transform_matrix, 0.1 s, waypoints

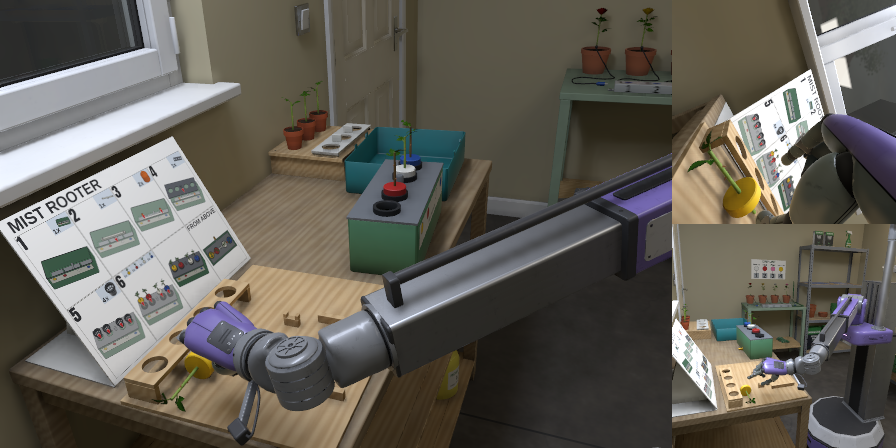R 798 466 88, 51 -50 -70, 82 6 56, 31, tips 15 13 122, 16 82 123, 6 37 86, -9 32 79, -18 33 70. Camera 338 1007 616, 37 -82 -44, -92 -39 -5
matrix: 0.240 0.823 0.515 0.798 0.863 0.061 -0.501 0.466 -0.444 0.564 -0.696 0.088; gripper: 0.031; thumb: 0.015 0.013 0.122; index: 0.016 0.082 0.123; middle: 0.006 0.037 0.086; ring: -0.009 0.032 0.079; little: -0.018 0.033 0.070

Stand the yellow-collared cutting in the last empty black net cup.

matrix: 0.228 0.823 0.521 0.804 0.866 0.072 -0.494 0.464 -0.444 0.564 -0.696 0.078; gripper: 0.029; thumb: 0.015 0.014 0.122; middle: 0.006 0.036 0.086; ring: -0.009 0.031 0.078; little: -0.018 0.033 0.071
